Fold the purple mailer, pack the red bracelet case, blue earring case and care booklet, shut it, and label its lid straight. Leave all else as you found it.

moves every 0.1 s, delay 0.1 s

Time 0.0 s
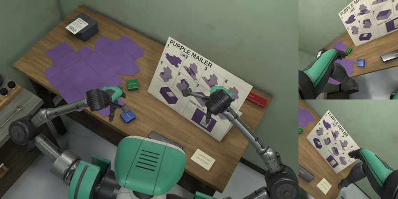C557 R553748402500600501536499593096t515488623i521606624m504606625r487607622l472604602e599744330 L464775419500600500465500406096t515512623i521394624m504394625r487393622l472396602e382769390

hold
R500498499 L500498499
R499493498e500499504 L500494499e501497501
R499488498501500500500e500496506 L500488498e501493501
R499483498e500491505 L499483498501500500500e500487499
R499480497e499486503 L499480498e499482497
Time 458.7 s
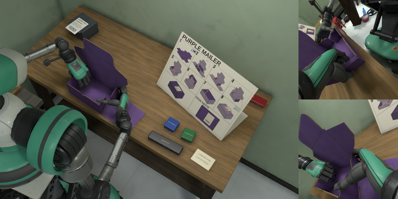C557 R451809461423516562563502578096t526482620i521610622m504611622r488608621l472604603e449781334 L410819481490599510429486569028t517475624i522430625m504434624r488434621l473434610e334760448

Lt497501501i500503501m500497501
Lt499493500i500501500m500501500r500502500l499501500
Lt501490499i500501500m500503500
Li500501499
Lt501491498i500503499m500504499r500502500l500502500
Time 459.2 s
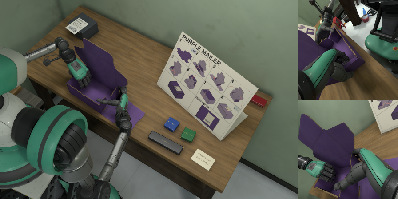C557 R451809461423516562563502578096t526482620i521610622m504611622r488608621l472604603e449781334 L410819481490599510429486568027t515473624i521429625m504432625r488434621l472432610e334760448

Lt501490498i500503499
hold
Lt500494499i500500501
Lt500496499i500498501m500501500
L501500499499500499500
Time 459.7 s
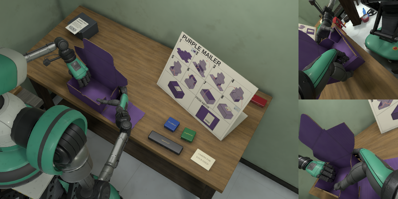C557 R451809461423516562563502578096t526482620i521610622m504611622r488608621l472604603e449781334 L410819481489599510429486568023t515471624i521432625m504435625r488435621l472433610e334760448

L501498503495500494500t501493499i500500499
L501496506490501489500t501490497i500502499m500502499
L501495508487501487500t501483495i500506499m500504499
L501495509488501488500i500506499m500505498
L500497507491501491500t500484495i499506499m500506498r500502500l500502500
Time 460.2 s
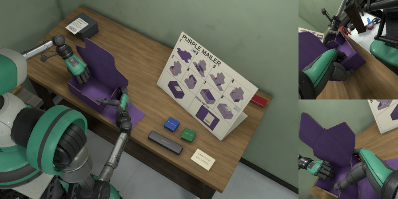C557 R451809461423516562563502578096t527482620i521611621m504611622r488608621l472604603e449781334 L410818483505600495428507570016t516466623i521434624m504436625r488436621l472433610e335760448

L501499504495501495500t499485495i499506498m500506498l500503500
L501500503498500497500t499486495i500506499m500506499r500503500
L501500502t499486495i500505499l500502500
L500500501t499485495i500506499m500505499r500502500l500502500
L500500502t500484494i500507498m500506498r500502500l500502500
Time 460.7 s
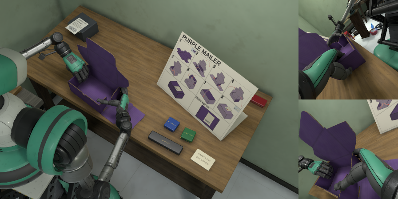C557 R451809460423516562563502577096t527482620i520612621m504611622r488608621l472604603e449781334 L410818485512599488430517569005t516460622i521440623m504441624r488439621l472437610e338759448

L500501502t500483493i500508497m501507497r500503500l500502500
L500500502499500500500t500482493i500510497m501509497l500502500
L500500502t500481492
L500500502500500500500t500480491i499512496m500510496r500503499l500502500
Lt500478490i499513495m500511495r500504499l500502500
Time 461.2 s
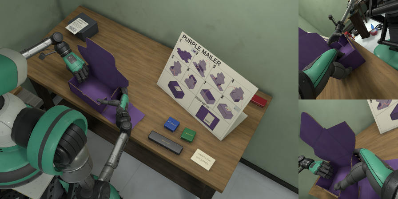C557 R451809461423515562563502577096t527482620i521612621m504611622r488608621l472604603e449781334 L410819485512598487430517569003t516459622i521440624m505441625r488441621l472440610e339759449

Lt500477489i499514495m500512495
hold
Lt500474487i499515494r501504498l501503499
L500502500503500503500t501473487m501513494r501505498
L501504500507500506500t501472486i500516493
L501506500509499508500t501471485i500516493r500504499
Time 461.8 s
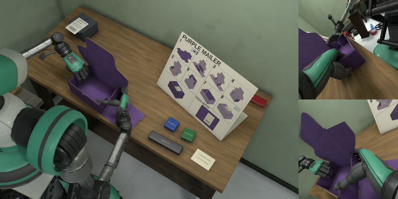C557 R451809461423516562563502577096t527482620i521612621m504611622r488608621l472604603e449781334 L410819485510599489430515570003t515459623i520441624m504442625r488442621l472442609e339759449

L501508500508499508500t501470484i500517493m501513494l500501500e497498501
L500509501505500506500
Lt501468482r501504499l500501500
L498508501500499501500
Lt505464479m500511495
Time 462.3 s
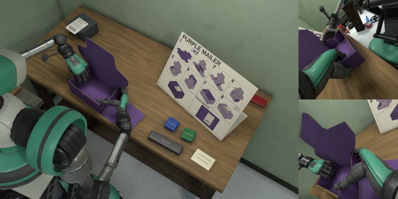C557 R451809460423515562563502578096t527483620i520612621m504611622r488608621l472604603e449781334 L410819485501600500429500571002t516460623i522441624m505443624r488444621l473444609e337758449

hold
R498503500500499499500t491499499r500499500 Lt505463478i498518493m500512495r500505498
R499501500497499501500t491498499i501499501m500501500r500501499l500502499 Lt504462477
R501498500494499504500t491497498i501500499m500503499r500504497l500506496
R502494501491500507500t494493497i500504497m500506497r500510494l500510493
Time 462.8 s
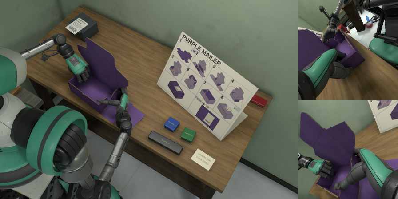C557 R451809460423516561563504578096t525483620i521613621m504611622r488608621l472604602e450780334 L410819485501600500429501571002t517460623i523441624m504443625r488444621l473444609e337758449

R504491501489500509500t493497498i500502498m500503498r500506497l500506495
R511490496490500509500t495496497i500504497m500504497r500506497l500505496
R519492490492500507500t497499499i500502499m500501499r500502499
R527494483495500504500r500501499
R532495478498500500500t500501501i500499501m500498501r500498501l500499500
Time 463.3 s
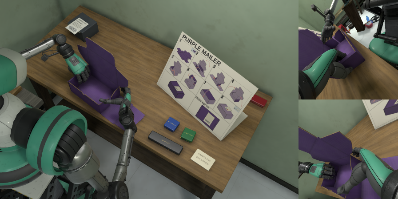C557 R456805458420515559560526575096t515477617i521616617m504617619r488618615l472613596e466774329 L410819485501600500429501571002t517459623i524441624m503443625r488444621l473444609e337758449

R530493477499498496500t500503502m500499501l500499501e514486481
R524491479498496491500t500511504i500494502m500497501r500497502l500498502e518482482 Li496519491
R513489484498495487500t501503501i500499500m500501500e522479485
R503488489497494484500t500509503i500495502m500497501r500497502l500497502e524476487
R496487492497494483500t500495498i500502500m500499501l500499501e526475491
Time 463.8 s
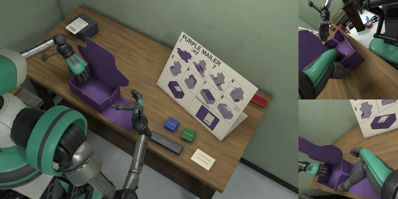C557 R469801446421526555560522577096t515484620i521613619m504615620r488615617l472612597e475766320 L410819485501600500429501571002t516459623i518441624m503443625r488444621l473444609e337758449

R494487493497494483500t500498500i500499501m500496503r500497502l500498502 L499508501
R493488493497494483500i500498502r500498501
R494487494497494483500t500506502i500496502m500498501r500497501l500497502
R494487494497494483500t500501500i500500501m500498501
R494488494497494483500t500503502i500497502r500498502l500497502
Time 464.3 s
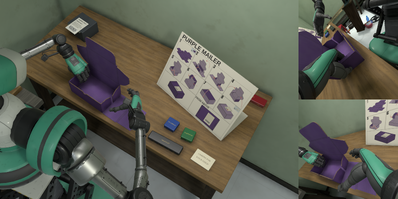C557 R466795441428554544557508582096t515484620i521611621m504611623r488611619l472609599e487753316 L410819485501600500429501571002t516459623i517441623m503443625r488444621l473444609e337758449

R494488494497494483500t500509503i500494502m500497501 Lt504463478m502513494
R494488494497494483500t500499500i500496502m500498501r500499501
R493488494496494483500t500500501m500501500r500497501l500498501
R494489495497494484500t500511502i500493502m500497501l500499501
R496493497498496490500t500499500i500498500m500498501
